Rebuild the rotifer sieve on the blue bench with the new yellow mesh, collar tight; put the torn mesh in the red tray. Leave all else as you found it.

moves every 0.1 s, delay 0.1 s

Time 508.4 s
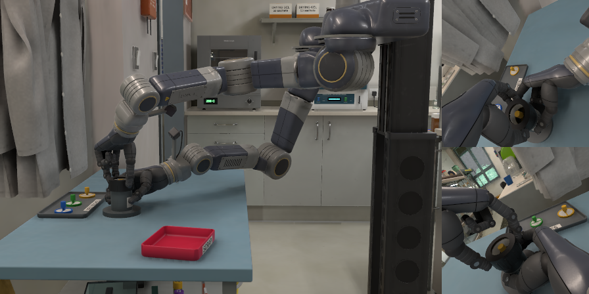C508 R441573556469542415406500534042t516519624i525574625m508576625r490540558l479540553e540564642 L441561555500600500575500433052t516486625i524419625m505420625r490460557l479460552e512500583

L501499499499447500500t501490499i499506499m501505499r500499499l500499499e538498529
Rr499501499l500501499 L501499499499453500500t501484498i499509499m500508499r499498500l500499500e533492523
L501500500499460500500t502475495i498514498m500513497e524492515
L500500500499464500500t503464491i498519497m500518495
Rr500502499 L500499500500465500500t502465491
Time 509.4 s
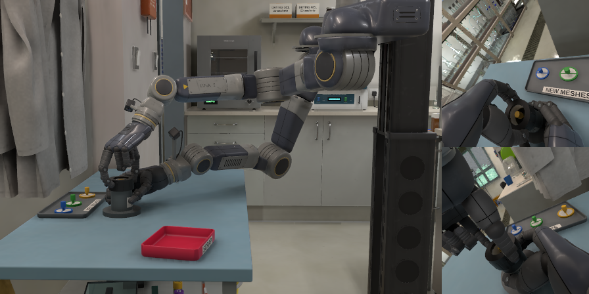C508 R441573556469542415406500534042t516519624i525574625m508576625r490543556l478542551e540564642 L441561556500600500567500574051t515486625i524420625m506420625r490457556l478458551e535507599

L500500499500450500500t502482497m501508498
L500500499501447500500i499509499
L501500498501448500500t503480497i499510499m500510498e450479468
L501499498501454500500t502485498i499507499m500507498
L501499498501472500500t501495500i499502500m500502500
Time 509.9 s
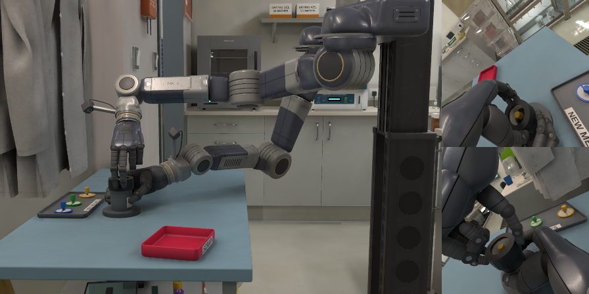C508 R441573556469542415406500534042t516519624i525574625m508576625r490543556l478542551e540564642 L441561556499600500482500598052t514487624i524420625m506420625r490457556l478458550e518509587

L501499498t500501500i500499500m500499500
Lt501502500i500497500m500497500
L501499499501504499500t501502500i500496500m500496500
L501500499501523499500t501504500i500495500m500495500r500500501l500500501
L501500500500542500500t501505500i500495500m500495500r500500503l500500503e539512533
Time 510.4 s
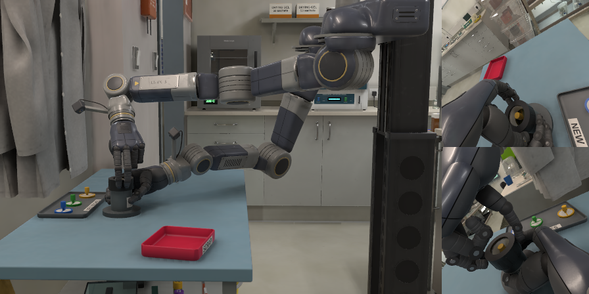C508 R441573556469542415406500534042t516519624i525574625m508576625r490543556l478542551e540564642 L441561555500600500473500596059t514491624i524417625m506417625r490457556l478458551e511506581

L502499501500552500500r500502506l501503504
L502499501500554500500t500501500r500501503l501501503e542506527
L502499499500551501500r500502505l501502504
L501499499500546501500t500499500r500501504l501502503e523492514
L501500499500542501500r500502503l501501503
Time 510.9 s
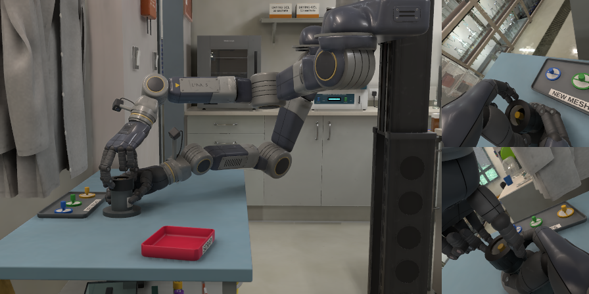C508 R441573556469542415406500534042t516519624i525574625m508576625r490543556l478542551e540564642 L441561555500600501561499579067t515494624i524413625m506413625r490459563l478461556e532510597

L501500499499539500500r500500502
L501499499499536500500r500500502
L501500499500536500500l500500501
L501500499500537500500
L501499499500537501500
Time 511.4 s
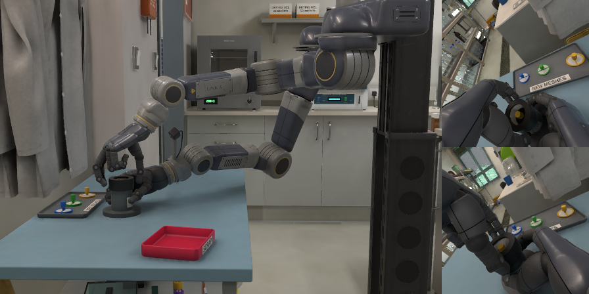C508 R441573556469542415406500534042t516519624i525574625m508576625r490543556l478542551e540564642 L441561555501600500599499514067t515494624i524413625m506413625r490460566l479462559e531500598

L500499499500541501500
L500500500500549500500l500499501e464502476
L500500500500554500500
L500499500500555500500e459502464
L501500499500556500500
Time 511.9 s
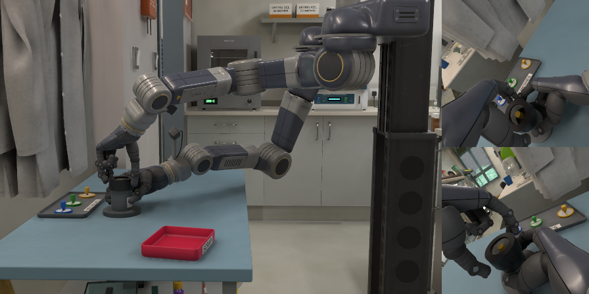C508 R441573556469542415406500534042t516519624i525574625m508576625r490543556l478542551e540564642 L441561556500600499572500431067t515494624i524413625m506413625r490460566l478461560e514501585

L502500499500556500500
L502500499500556500500e468504456
L502500499500556499500
L501499499500553499500
L502500499500548499500
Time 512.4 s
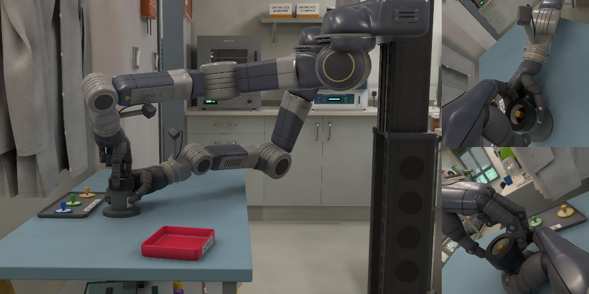C508 R441573556469542415406500534042t516519624i525574625m508576625r490543556l478542551e540564642 L441561555500600499486499401067t515494624i524413625m506413625r490460566l478461560e501503567

L502500500501539500500t500494500i500506500m501506500
L502500500501522500500i500510500m501510500
L502500501500507500500t500495500i500505500m500505500
Lt500496500i500499500m500499500
Lt500501500
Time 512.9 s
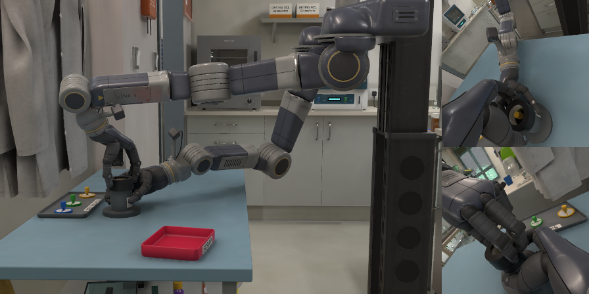C508 R441573556469542415406500534042t516519624i525574625m508576625r490543556l478542551e540564642 L441561555500600500443500418056t515488624i524417626m506417625r490460566l478461560e495504553

Lt501488499i499507499m500508498r500500499l501500499
Lt502470495i499517498m500517497r500500497l501500497
L501499500500496500500t504456486i498524495m499523493
L501499500500486500500t504456485i498523495m499523493r500500497l501500497e503498510
L501499500500474500500t504457486i497524495m499524493r500500497
L501499501500461501500t503461488i498523496m500522494r500500497l500500498
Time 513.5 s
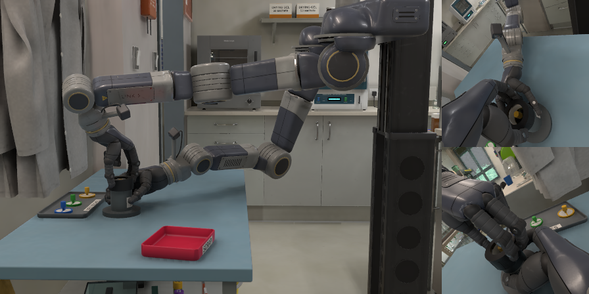C508 R441573556469542415406500534042t516519624i525574625m508576625r490543556l478542551e540564642 L441561555500600500462500408050t515485624i524420625m506419625r490460562l479461556e497504558

L501499501500452501500t502467491i498519497m500519495r500500497l500500498e516496537
L501499500500448500500t501475495i498514498m500514497r500500497l500500498
L500499500500446500500t501482497i498510499m499511498r500499497l500499498
L500499499500446500500t500487498i499508499m500508499l500499498e529495539
L501499499500446500500t500490499i499506500m500506499r500499498l500499498e532492538
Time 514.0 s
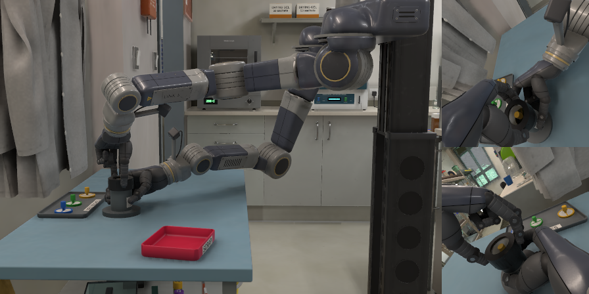C508 R441573556469542415406500534042t516519624i525574625m508576625r490543556l478542551e540564642 L441561556500600500554500416052t515487624i524420625m506419625r490459558l478460553e509502580

L501499499500446500500t500488499i499507500m500507499r500499498
L501499498499447500500t500480497i499511499m499511498l500499499e539499533
L500500498499451500500t502469493i498516497m499516496r499498500
L500500498499455501500t502467492i498517497m499517496e531493521
L501500498499458500500r500499500
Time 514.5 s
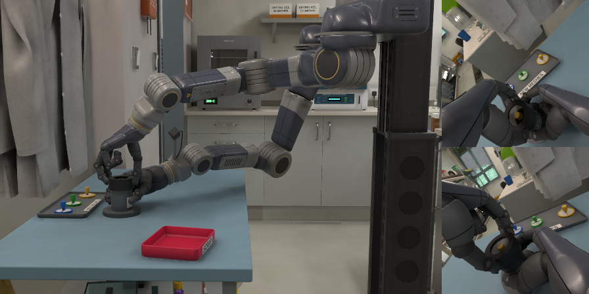C508 R441573556469542415406500534042t516519624i525574625m508576625r490543556l478542551e540564642 L441561556500600500600500494051t515486624i524421625m506420625r490457557l478458551e528499596

L501499498500462500500t502469493m500516496e518498510
L500499498500464500500t501471494i498515498m500515497
L500500499500464500500t501475495i498513498m500513497
L500499499499463500500t501478496i499511499m500511498
L501500499499462500500t501481497i499510499m500510498e496516496
